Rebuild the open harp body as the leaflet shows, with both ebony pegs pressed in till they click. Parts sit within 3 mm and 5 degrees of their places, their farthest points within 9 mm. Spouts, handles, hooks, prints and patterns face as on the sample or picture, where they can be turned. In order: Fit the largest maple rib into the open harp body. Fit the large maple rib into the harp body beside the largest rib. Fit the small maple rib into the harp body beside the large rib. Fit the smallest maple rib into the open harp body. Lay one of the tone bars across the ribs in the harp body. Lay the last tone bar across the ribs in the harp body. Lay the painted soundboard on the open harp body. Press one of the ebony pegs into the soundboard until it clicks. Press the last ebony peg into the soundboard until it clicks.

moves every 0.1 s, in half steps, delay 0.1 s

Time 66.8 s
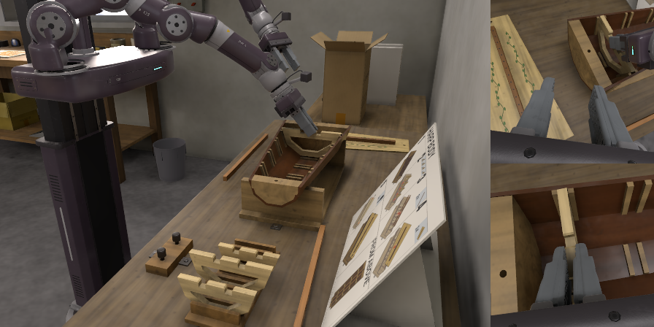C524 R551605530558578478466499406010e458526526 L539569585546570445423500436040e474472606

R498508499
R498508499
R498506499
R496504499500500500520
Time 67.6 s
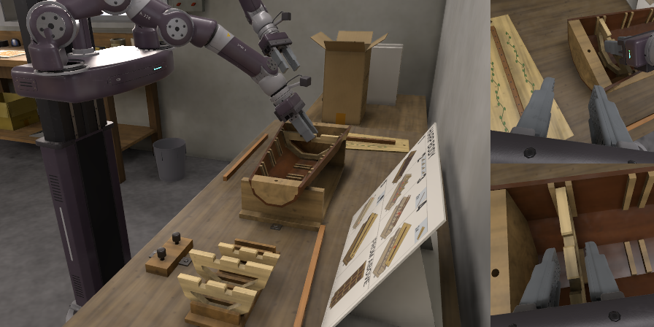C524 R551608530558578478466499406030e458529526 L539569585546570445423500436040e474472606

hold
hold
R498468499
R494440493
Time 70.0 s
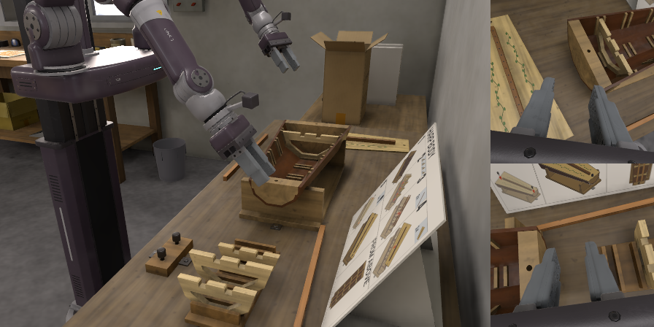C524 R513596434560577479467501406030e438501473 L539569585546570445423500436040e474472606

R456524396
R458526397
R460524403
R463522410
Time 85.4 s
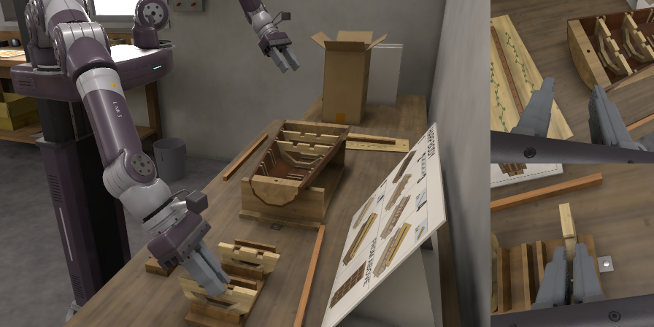C524 R494618383559578479466501406010e431530441 L539569585546570445423500436040e474472606

R499410502
R499394506
R504386516
R510394533
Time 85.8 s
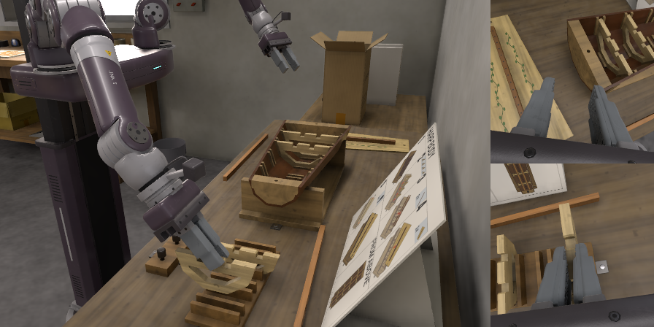C524 R494602383559578478465500406010e430514442 L539569585546570445423500436040e474472606

R522426563
R532460589
R540486605
R542494611
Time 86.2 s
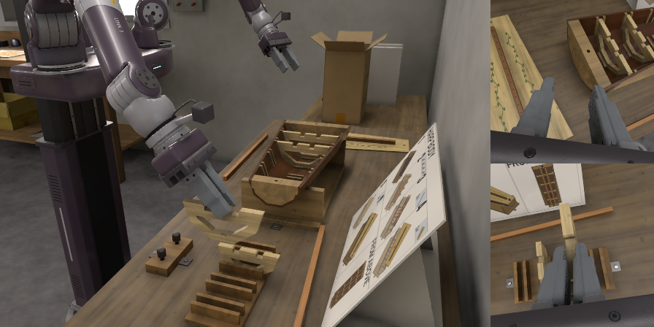C524 R498587394559578478465500406010e432497449 L539569585546570445423500436040e474472606

R542498613
R542498611
R540498612
R539498610
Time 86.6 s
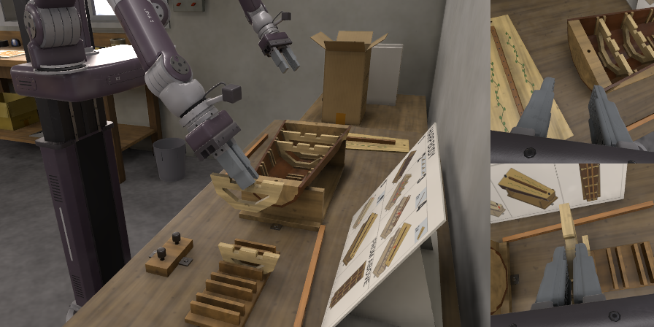C524 R507586417559578478465500406010e436493463 L539569585546570445423500436040e474472606

R541498609
R541500609
R541500609
R539498610
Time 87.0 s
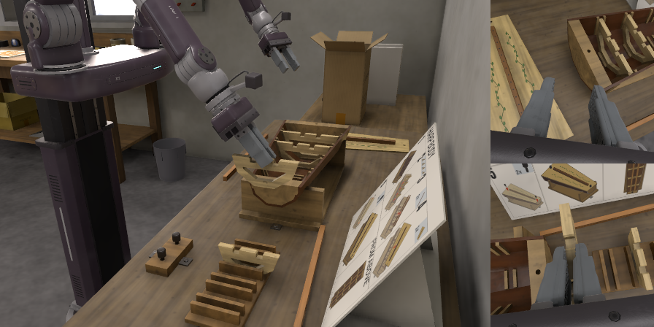C524 R516586440558578478465500406010e440492477 L539569585546570445423500436040e474472606

R539498610
R539498608
R541498607
R541500607
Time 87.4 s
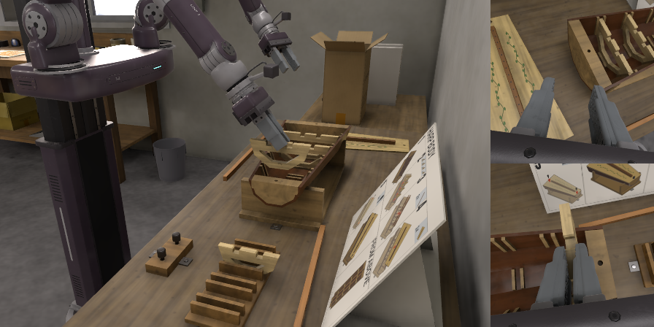C524 R525586462558578478465499406010e443493490 L539569585546570445423500436040e474472606

R538508604
R534518597
R525536570
R515550544
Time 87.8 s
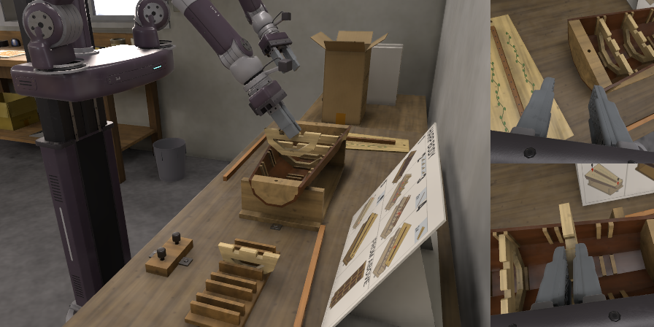C524 R534589484558578478465499406010e449496501 L539569585546570445423500436040e474472606

R505554519
R499544506
R498526499
hold
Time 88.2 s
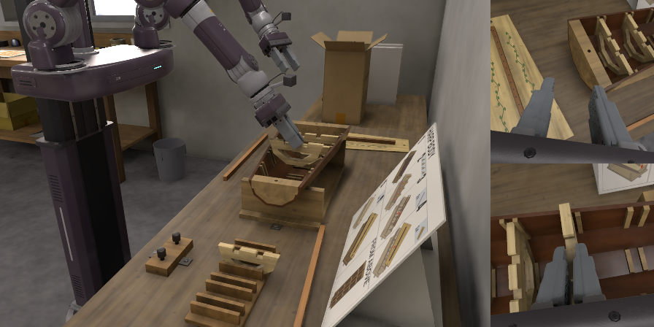C524 R536599491558578478465500406010e452506505 L539569585546570445423500436040e474472605

hold
hold
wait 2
R495498497
R495500495
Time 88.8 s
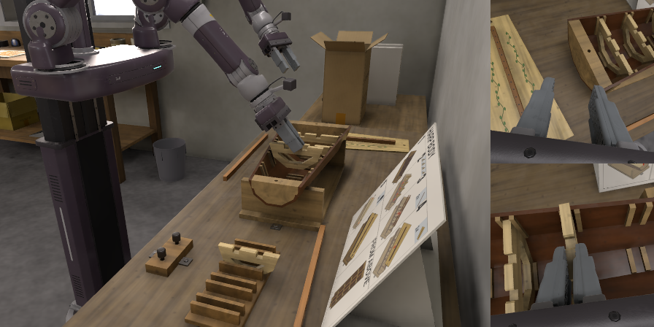C524 R536600490559578478466500406010e452507504 L539569585546570445423500436040e474472606

hold
hold
hold
R498500500
R496504501
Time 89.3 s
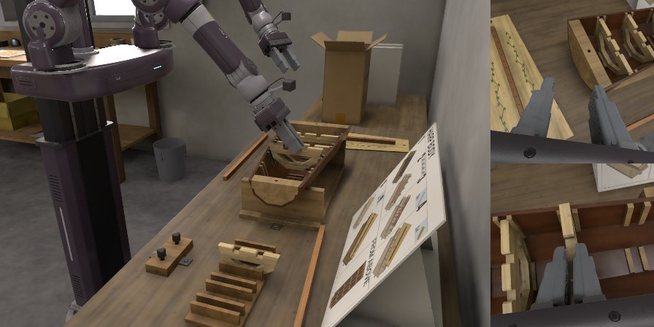C524 R536601490559578478466500406010e451508504 L539569585546570445423500436040e474472606

R496508501
R498508499502500500500
R498508499
R497504497
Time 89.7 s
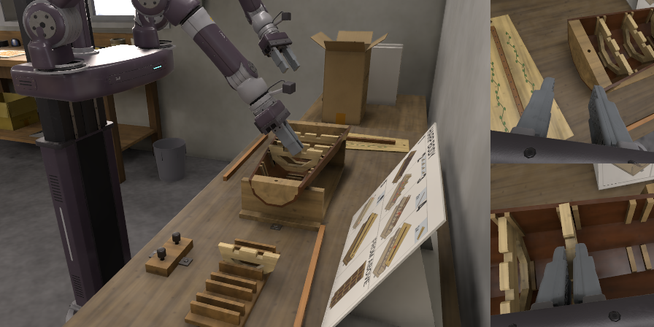C524 R536602490559578479466500406010e451509504 L539569585546570445423500436040e474472606

R495504495
R496504499
R497504503
R498502500
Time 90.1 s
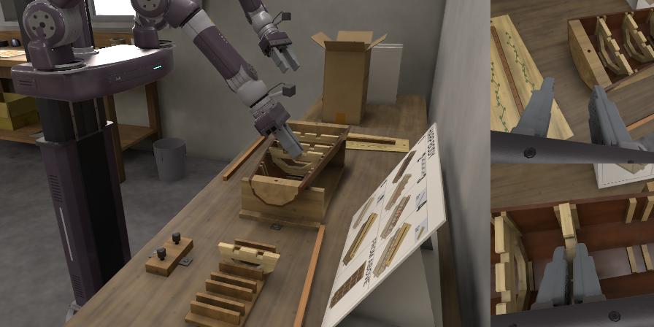C524 R536604490559578479466501406010e451510504 L539569585546570445423500436040e474472606

R497502497
R498504499
R498506500
R498506500
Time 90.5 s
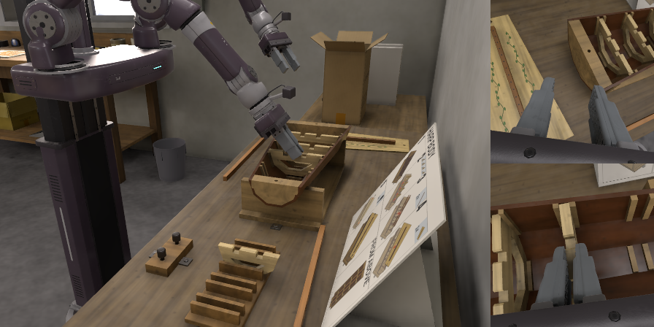C524 R536605490559578479466500406010e452512504 L539569585546570445423500436040e474472606

R496508499
R496508499
R498504499500500498520
hold
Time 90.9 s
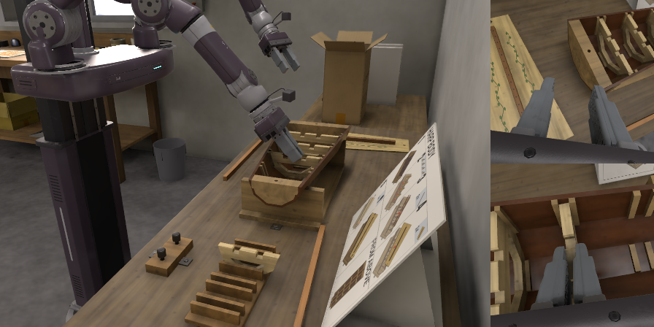C524 R536607490559578479466500406010e452513504 L539569585546570445423500436040e474472606

hold
hold
hold
R498500499
hold
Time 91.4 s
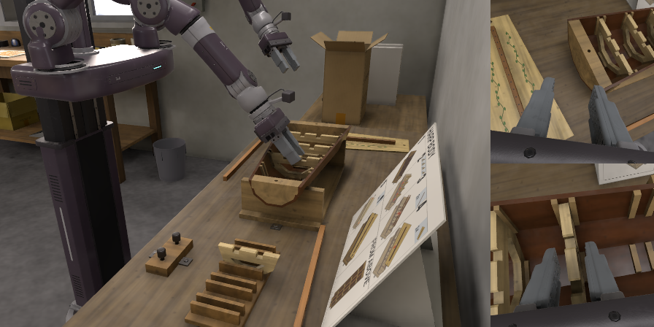C524 R536607490559578479466500406030e451514504 L539569585546570445423500436040e474472606

hold
hold
R496470501
R495444495
R487438472
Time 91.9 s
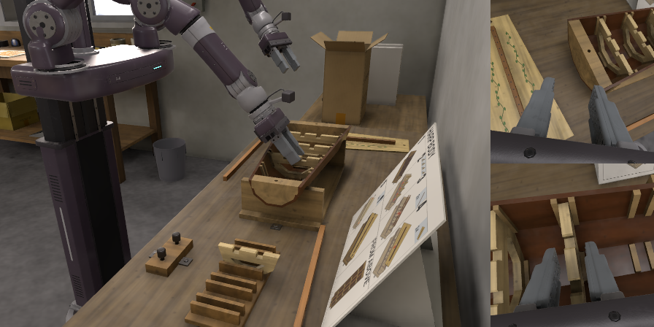C524 R536606490559578479466500406030e451513504 L539569585546570445423500436040e474472606

R478450446
R470470419
R464488402
R460496395
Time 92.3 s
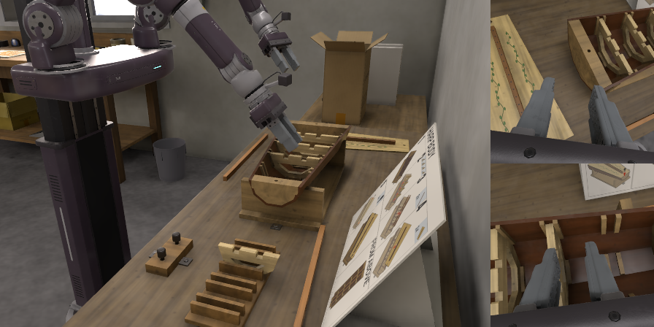C524 R532595480559578479466501406030e448503499 L539569585546570445423500436040e474472606

R460496397
R458498397
R460498397
R460498397
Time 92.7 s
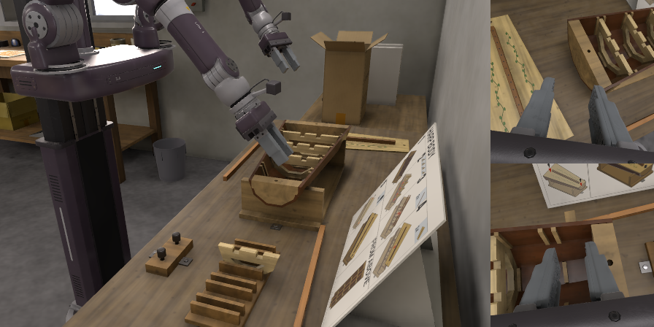C524 R524595458559578479466501406030e443502487 L539569585546570445423500436040e474472606

R460500397
R460508397498502500500
R461518400
R464530404
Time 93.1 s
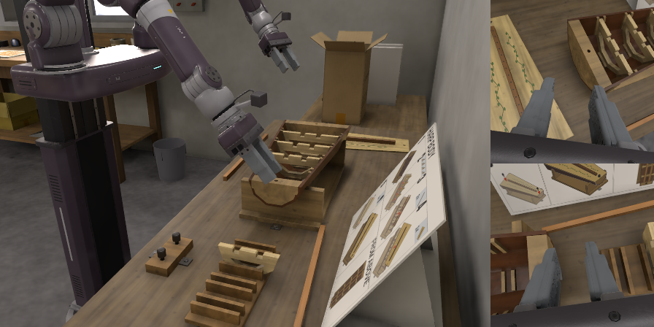C524 R517596437559578479466501406030e440502475 L539569585546570445423500436040e474472606

R465540408
R467544415
R471540425
R477532442
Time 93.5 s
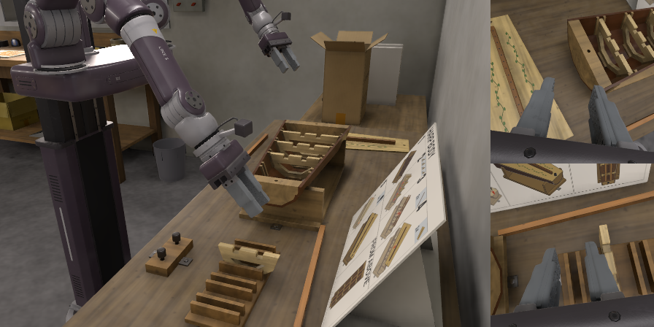C524 R510604418559578479465501406030e438510463 L539569585546570445423500436040e474472606

R484522461
R491510482
hold
R498498500
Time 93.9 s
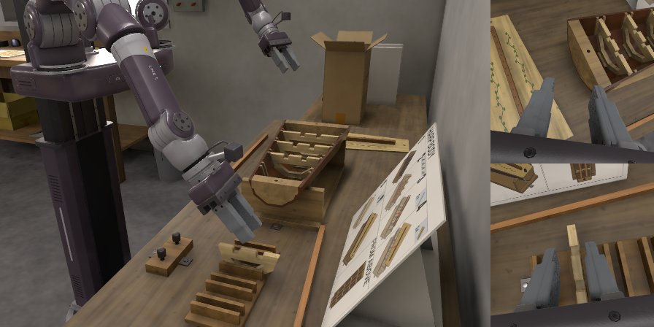C524 R506609408559578479465501406030e437516457 L539569585546570445423500436040e474472606

hold
R498500500
R498514500
R496528501
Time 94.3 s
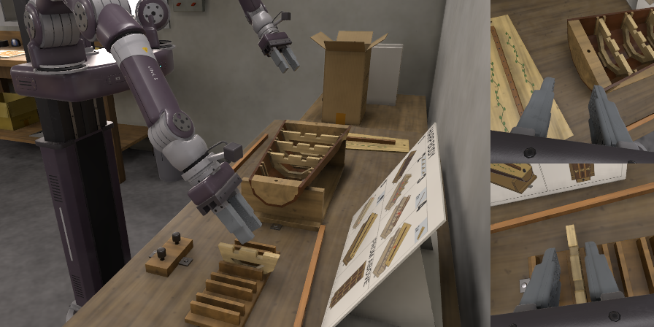C524 R506609408559578479465501406030e437516457 L539569585546570445423500436040e474472606

R498536500
R498538500
R499534502
R498524500
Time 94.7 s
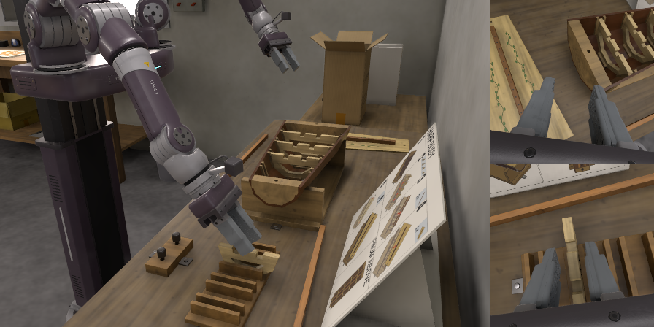C524 R506617408559578479465501406030e437523457 L539569585546570445423500436040e474472606

R498512500
hold
hold
R499498502500500500470
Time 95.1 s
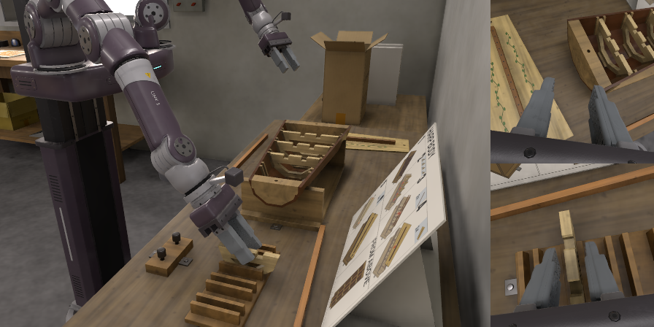C524 R506621408559578479465501406030e438527457 L539569585546570445423500436040e474472606

hold
hold
hold
hold
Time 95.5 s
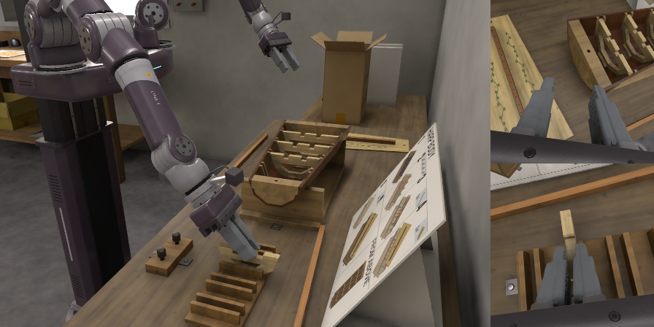C524 R506621409559578479465501406010e438527457 L539569585546570445423500436040e474472606

hold
hold
hold
R499498502
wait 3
R498472500
R498444500
R499412502
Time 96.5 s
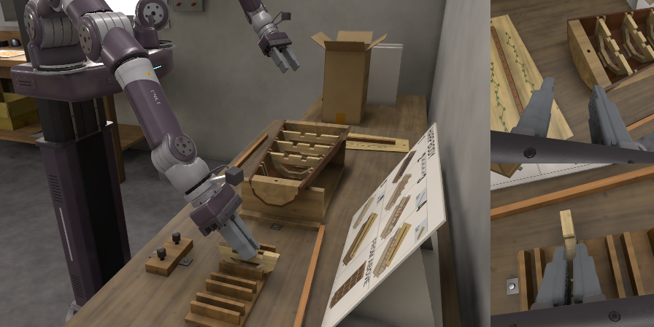C524 R506619409559578479465501406010e437525457 L539569585546570445423500436040e474472606

R497396505
R501388512500500502500
R507396527
R518424557
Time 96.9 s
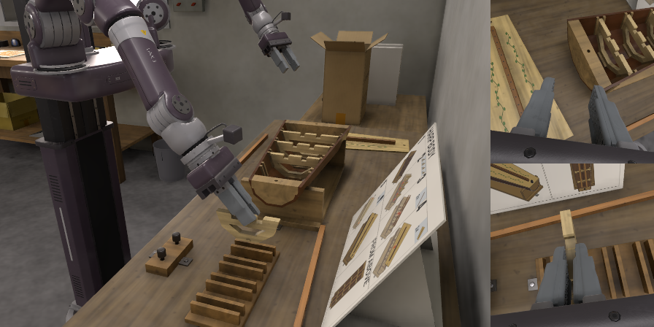C524 R506599409559578478465500406010e437507458 L539569585546570445423500436040e474472606

R529458585
R536482602
R537492608
R537498608
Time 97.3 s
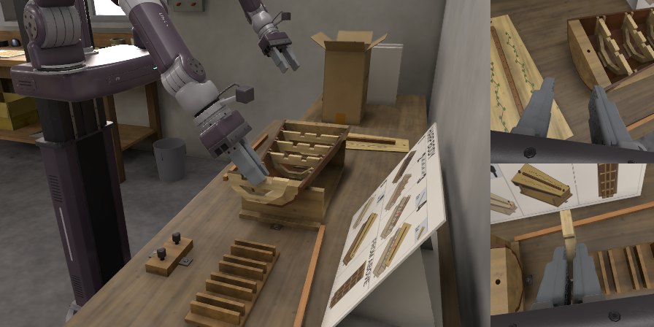C524 R512589425558578478465500406010e438495468 L539569585546570445423500436040e474472606

R537500608500498498500
R537500608
R535498607
R534504605
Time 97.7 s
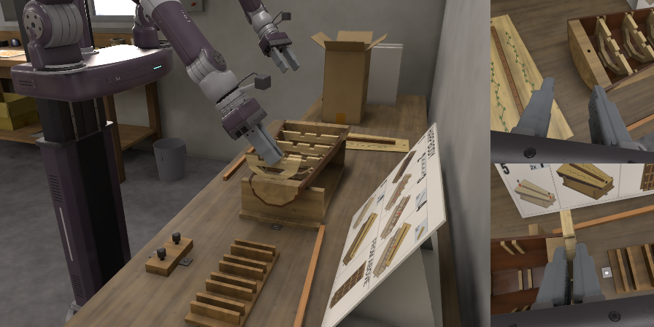C524 R520589447559578478465499406010e441495482 L539569585546570445423500436040e474472606

R532512597
R524532574
R515546546
R507548521
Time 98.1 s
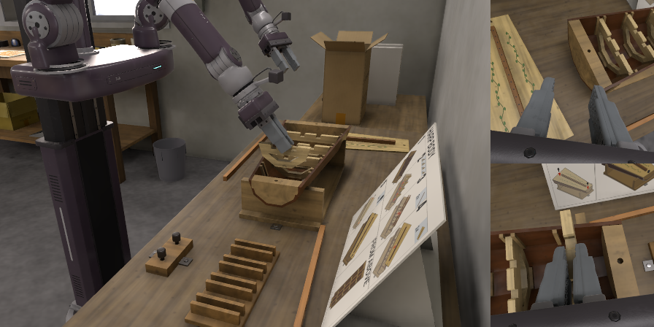C524 R527592467558578477465499406010e445498492 L539569585546570445423500436040e474472606

R499542506
R496524501
hold
hold
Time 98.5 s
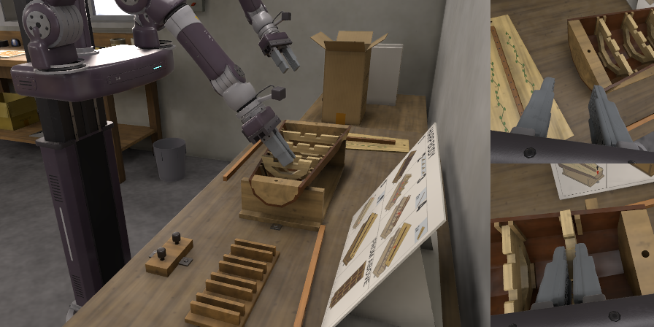C524 R528601470559578478465499406010e446507494 L539569585546570445423500436040e474472606

hold
hold
hold
R497500497
hold
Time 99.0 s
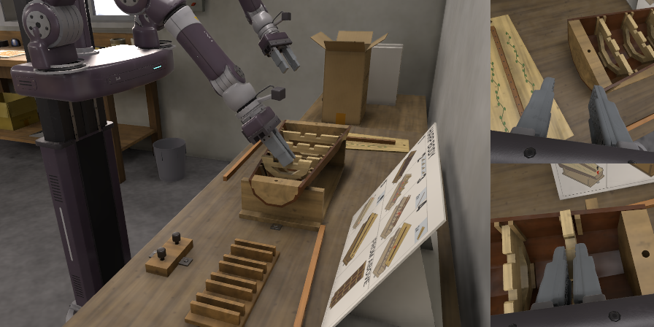C524 R528601470559578478466499406010e446507494 L539569585546570445423500436040e474472606

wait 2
R498500499
R496504499
R496508499
R498510499
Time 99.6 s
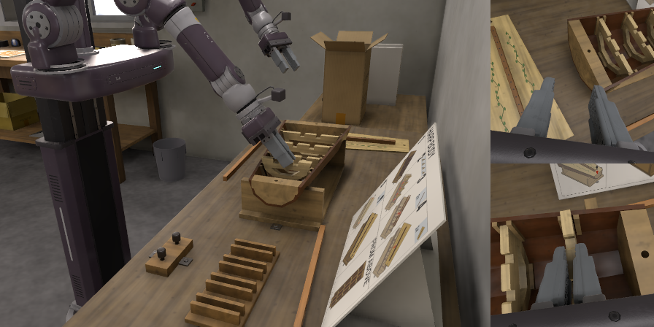C524 R528601470559578478466499406010e445508493 L539569585546570445423500436040e474472606

R498508499
R495504497
R495502497
R498502499
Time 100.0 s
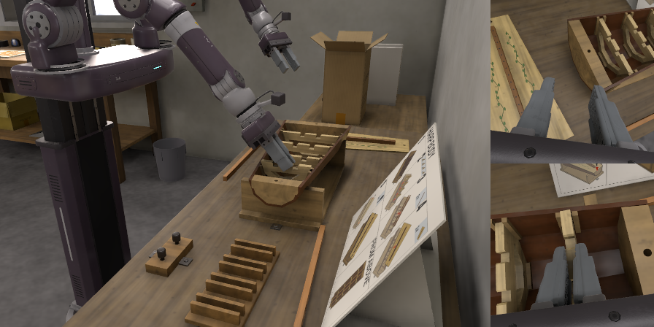C524 R528604469559578478466499406010e445510493 L539569585546570445423500436040e474472606

R498504500
R498504499
R498504499
R498504499
